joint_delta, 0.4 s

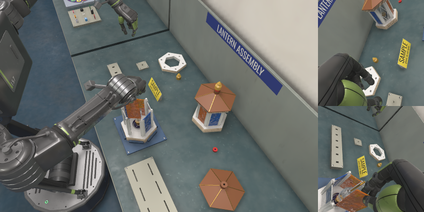R joints 104 45 -103 94 122 -52 -37, 501 -106 1051, 2 6 -100, 24 97 6, 0, tips 15 41 124, 25 53 126, 7 55 125, -10 42 56, -22 42 51. L joints 104 74 -106 102 96 -50 -4, 500 340 1011, 0 0 -100, -87 50 0, 12, tips 15 -27 125, 15 -66 125, 6 -43 74, -10 -40 66, -22 -39 59. Torso joints 444. Base. Camera 547 -664 1731, 6 60 -80, 100 -10 0

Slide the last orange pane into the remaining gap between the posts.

R498501500502499503500500t502514495i498492497m499494497r500500501l500500500 L500500500500500500500499t500500500i500500500m500500500r500500500l500500500 B500500500
